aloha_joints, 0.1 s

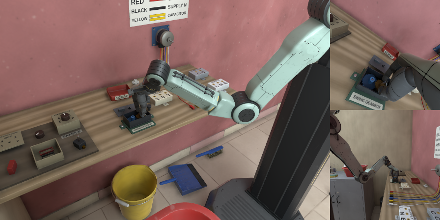R joints 34 23 97 -33 -99 51, 501 -411 52, 0 0 -100, -13 -99 0, 8, tips 19 37 148, 21 75 150, 8 53 90, -13 49 80. Torso joints 644. Base. Camera 913 326 651, -48 -66 -57, -82 57 3
[0.602, 0.393, 1.689, -0.574, -1.726, 0.899, 0.07, 0.019, 0.037, 0.148, 0.021, 0.075, 0.150, 0.008, 0.053, 0.090, -0.013, 0.049, 0.080, 0.644, 0.000, 0.000, 0.000]

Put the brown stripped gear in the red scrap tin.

[0.600, 0.387, 1.680, -0.573, -1.711, 0.910, 0.02, 0.019, 0.041, 0.148, 0.021, 0.070, 0.150, 0.008, 0.053, 0.090, -0.013, 0.049, 0.080, 0.644, 0.000, 0.000, 0.000]
